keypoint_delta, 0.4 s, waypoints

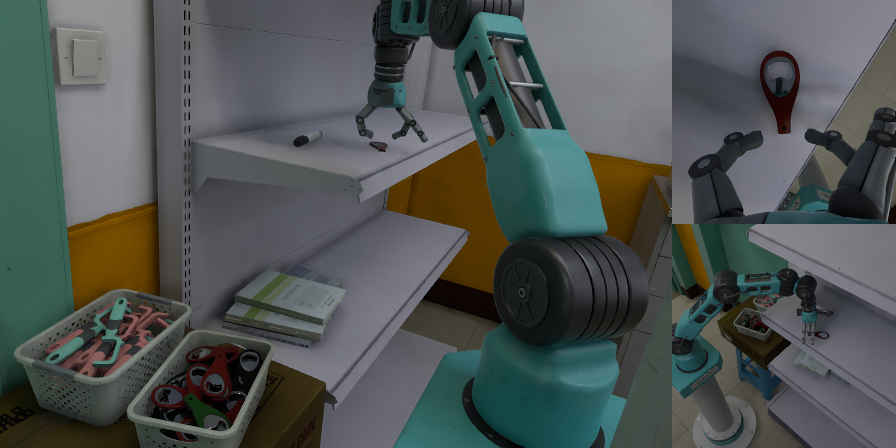R 118 179 1064, 5 99 14, 100 -5 3, 39, tips 0 -28 108, 19 86 109, 0 26 110, -19 86 109. Camera 1299, 3 34 94, 100 -10 0

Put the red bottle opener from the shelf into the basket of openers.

R502514510508502487499502487t500500500i500500500m500500500r500501500
